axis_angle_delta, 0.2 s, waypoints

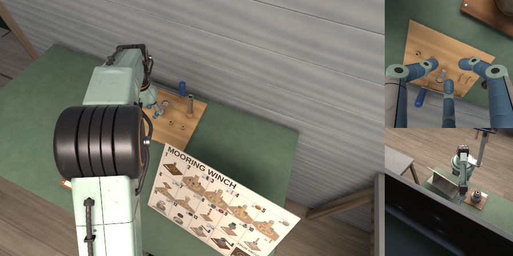R 511 272 203, 2 -1 -100, 12 99 -1, 37, tips 0 -27 146, 23 13 146, -22 13 146. Base. Camera 144 -37 867, 48 18 -86, 40 -92 4

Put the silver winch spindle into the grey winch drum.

position: 4.7 -2.6 -0.3; rotation: 0.10 -0.07 -0.99 5.5; gripper: 3.0; thumb: 0.0 0.4 -0.1; index: -0.7 -0.3 -0.2; middle: 0.6 -0.3 -0.2
base: 0.0 0.0 0.0
